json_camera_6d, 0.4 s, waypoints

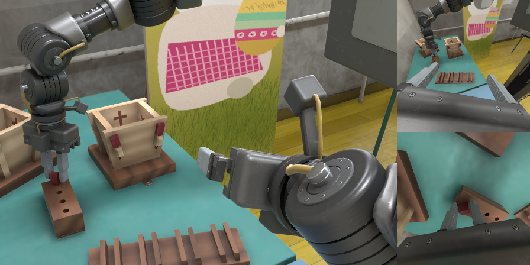R -313 92 971, -2 91 42, 93 17 -33, 28. L 65 38 506, -21 -10 97, 96 16 22, 110. Base. Camera 617, 0 -88 -48
{"right": {"position": [-0.313, 0.092, 0.971], "rotation": [0.371, -0.383, 0.846, 0.928, 0.174, -0.329], "gripper": 0.028}, "left": {"position": [0.065, 0.038, 0.506], "rotation": [0.178, -0.982, -0.066, 0.961, 0.160, 0.224], "gripper": 0.110}, "base": [0.000, 0.000, 0.000]}

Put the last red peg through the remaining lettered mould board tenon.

{"right": {"position": [-0.314, 0.091, 0.971], "rotation": [0.371, -0.383, 0.846, 0.928, 0.174, -0.328], "gripper": 0.000}, "left": {"position": [0.065, 0.038, 0.506], "rotation": [0.179, -0.982, -0.066, 0.961, 0.160, 0.224], "gripper": 0.110}, "base": [0.000, 0.000, 0.000]}
